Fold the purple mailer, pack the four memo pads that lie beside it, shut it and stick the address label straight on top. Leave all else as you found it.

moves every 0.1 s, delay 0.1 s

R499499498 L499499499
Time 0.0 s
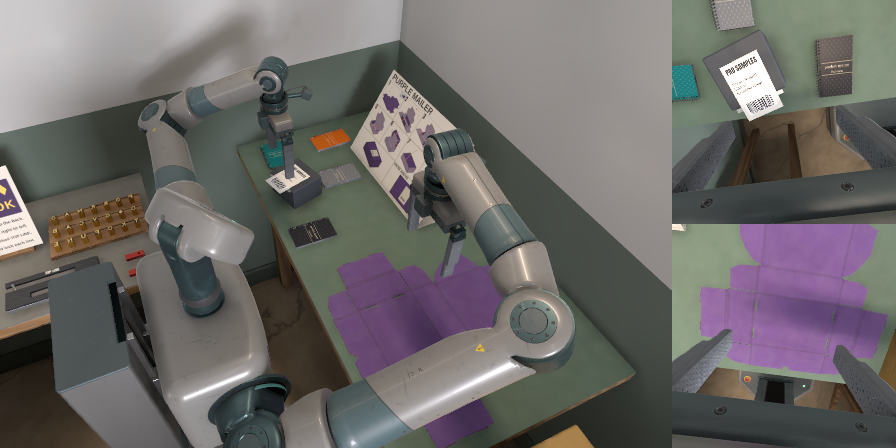C548 R549708421500600500542500409128e569653339 L460729518500600500542500409128e384699521

B497504500
B491515500
L498499499 B483530500
R495498502 B476541501
B473545501
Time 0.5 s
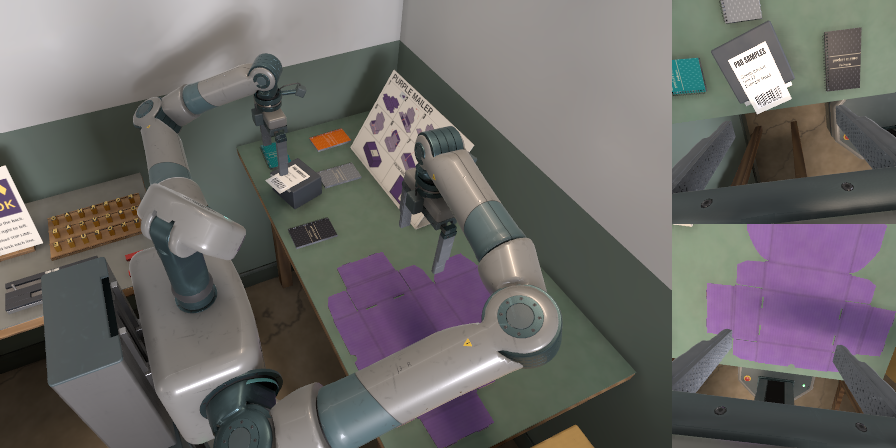C548 R542708425499600500542501409128e564653343 L454729523500600500542500409128e379700525

B476541501
B482531500
B491516500
hold
hold
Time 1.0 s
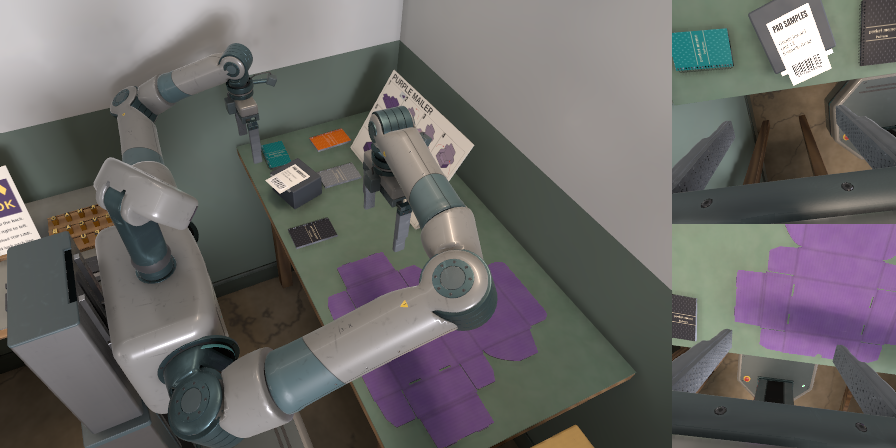C548 R526708438500600499542499409128e547653355 L437730534501600499542499409128e362699537

hold
hold
hold
hold
hold
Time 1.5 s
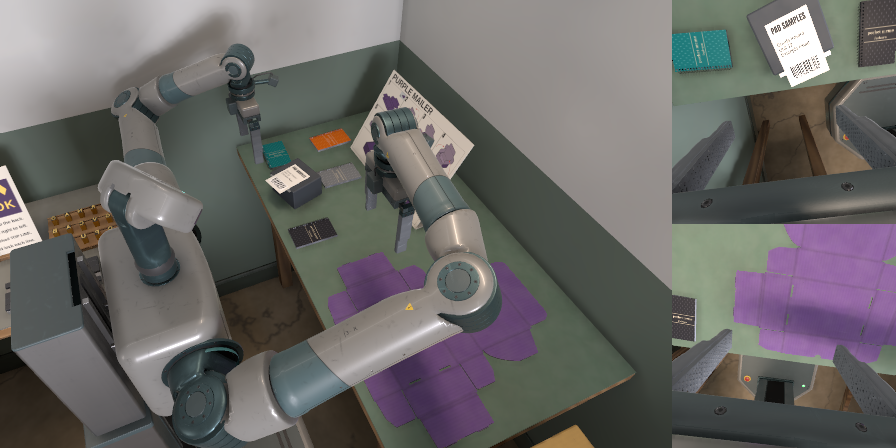C548 R526708437500600500542500409128e547653355 L438729534500600500542499409128e362700536

hold
hold
R499499499
hold
hold
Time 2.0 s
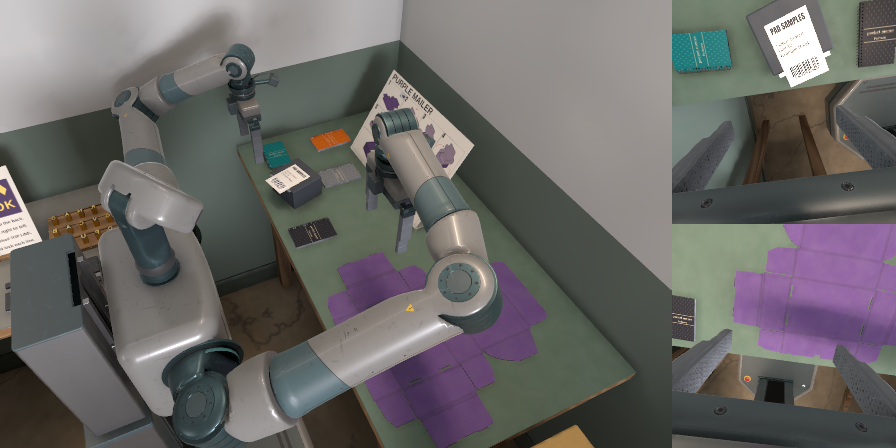C548 R527708437500600500542500409128e547653355 L438729534500600500542500409128e362699536

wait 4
L500500498
L500501498499501499500
L501502497
L501503497499502499500
L502503497499503499500
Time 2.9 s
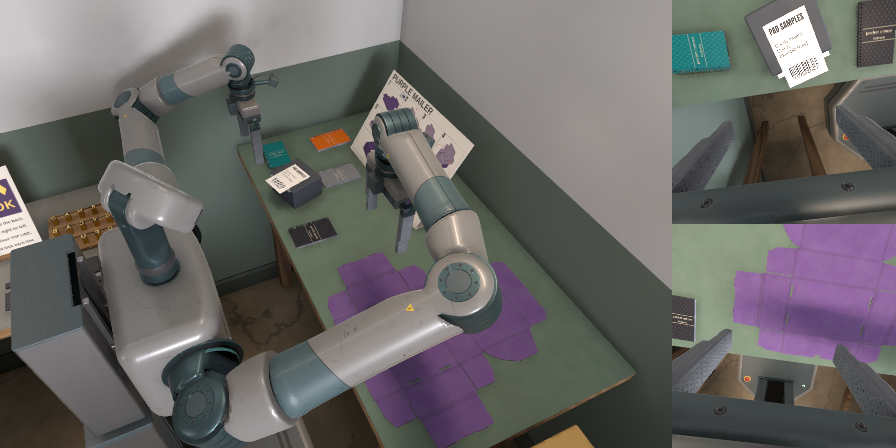C548 R527708437500600500542500409128e547653355 L438730533501600499541499409128e362700536

L502504496498503499500
Re500501502 L503505496498503498500e501507500
L503506495497504498500e502509500
L505506495497504498500e503510501
L505507494497505498500
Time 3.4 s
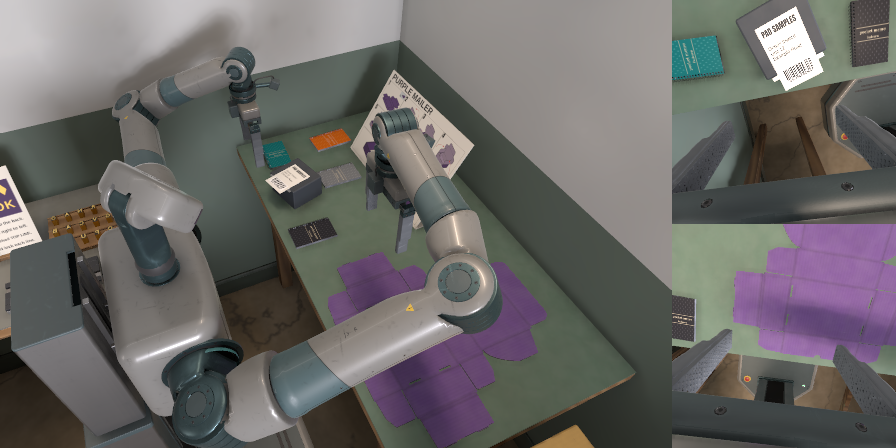C548 R527708437500600500542500409128e547653355 L440732533503600496537495407128e362702536

L507508493497505497500
L508508492496506497500e502509500
L509509491496507497500e505512501
L510509490496508496500e507514501
L512510490496508496500e506514501
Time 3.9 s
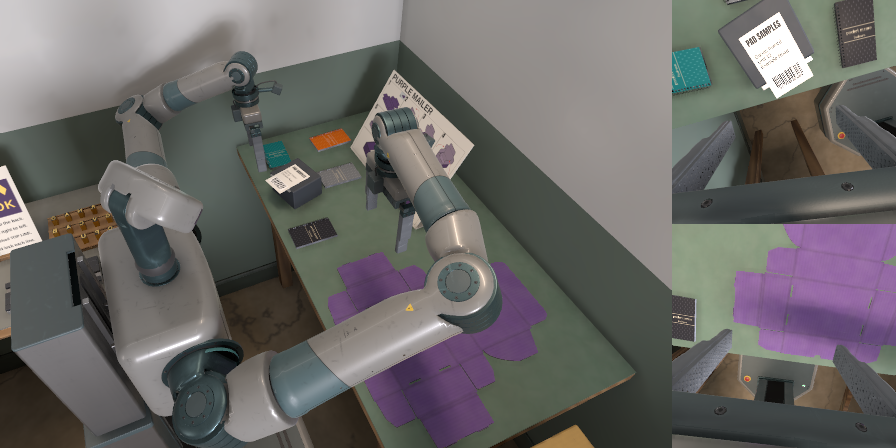C548 R527708437500600500542500409128e547653355 L443736530505599491530490405128e363705536

L513510489496509496500e506513501
L515510488495509496500e509512502
L516510486495510495500e511513502
L518510485495510495500e511514502
L519509484496511494500e514513502
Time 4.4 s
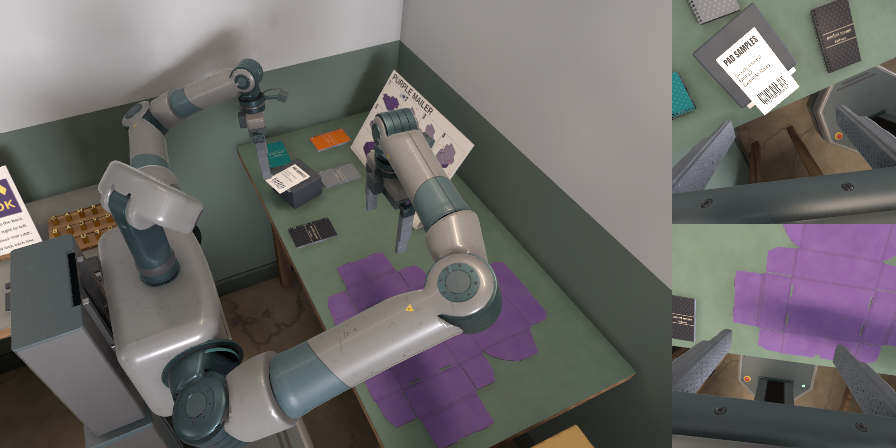C548 R527708437500600500542500409128e547653355 L448740526509598484517483403128e366711537

L521509483496512494500e515514502
L522508482496513494500e517513503
L524507480496513494500e520511504
L525506479496514494500e521511504
L526505478496514494500e523511504
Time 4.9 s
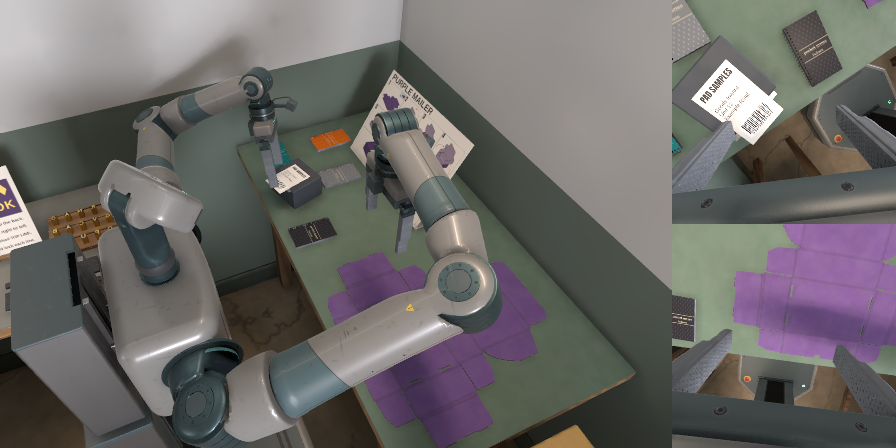C548 R527708437500600500542500409128e547653355 L457744520513596477500477403128e371715538

L527504478497515494500e525511504
L527503477497515494500e527509504
L527502476498515494500e526505505
L528501475498516494500e528503505
L527500475499516494500e528500505
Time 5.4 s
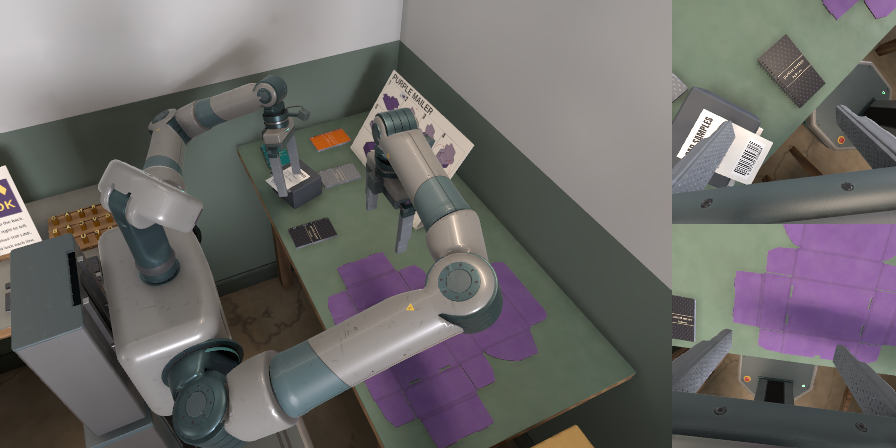C548 R527708437500600500542500409128e547653355 L467746512515594471479474406128e380719540

L527498475499516494500e531500504
L526497475500516494500e530497504
L526496475500517494500e531494504
L525496476501517495500e531492504
L524495476501516495500e529488504
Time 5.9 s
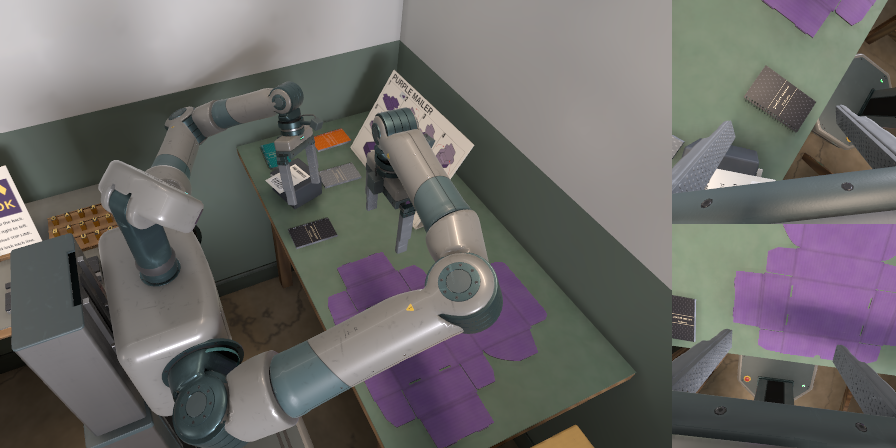C548 R527708437500600500542500409128e547653355 L478745503514593467457476413128e392718542

L522494477502516495500e530486503
L521494478503515495500e527485503
L519493479503515496500e529483502
L518493480504515496500e527482502
L517493481504515497500e525480502
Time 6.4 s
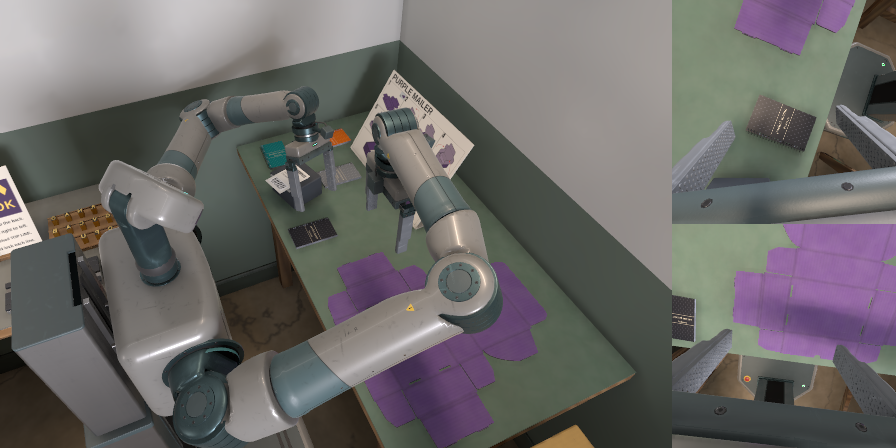C548 R527708437500600500542500409128e547653355 L487744495513594467438481424128e403713543

L515493483504514497500e524478501
L513493485504513497500e522477500
L512493487505512497500e522477499
L511493488505512498500e521477499
L510493489506511498500e519475499
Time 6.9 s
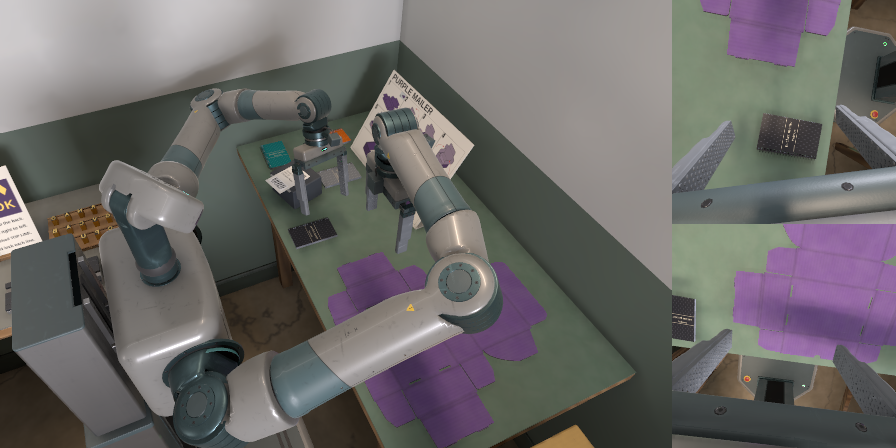C548 R527708437500600500542500409128e547653355 L492741490510595471425488435128e412705544

L509494491505511498500e517476499
Re500501501 L508494493505510498500e514475498
L506494494505509499500e512476498
L505494495505508499500e512476497
L505494496505508499500e511478497
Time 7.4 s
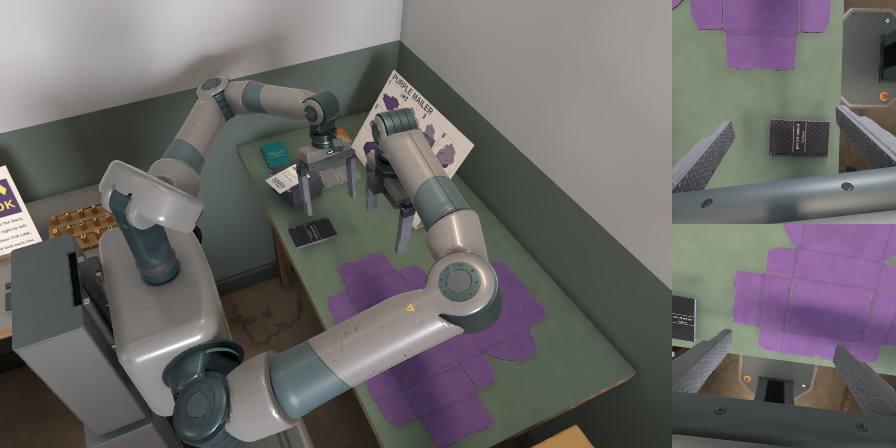C548 R527708437500600500542500409128e547653355 L496740487508597476416493446128e418695543

L504494498505507499500e509479497
L504494499505506499500e508480497
L503495499505505499500e507481497
L502495499505505500500e508484497
L502495500504504500500e506485497
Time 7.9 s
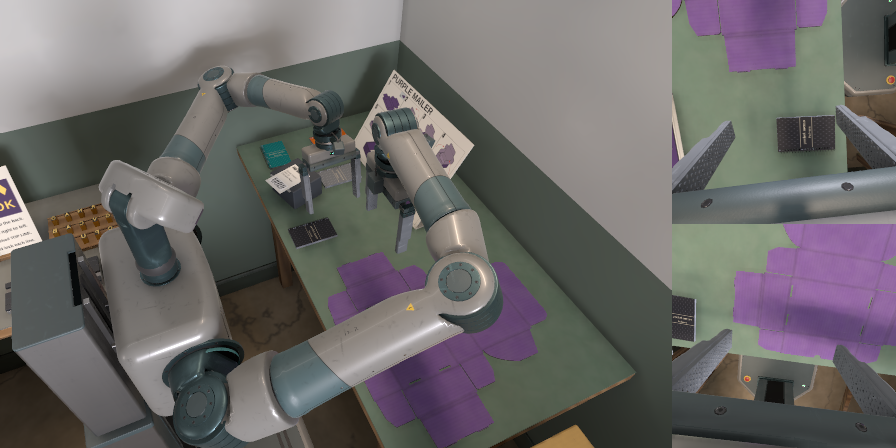C548 R527708437500600500542500409128e547653355 L498738486507598481412498453128e421687542

L501496500503504500500e505487497
L501496500503503500500e503488498
L500496500e503490498
L500497500502502500500e503491498
hold
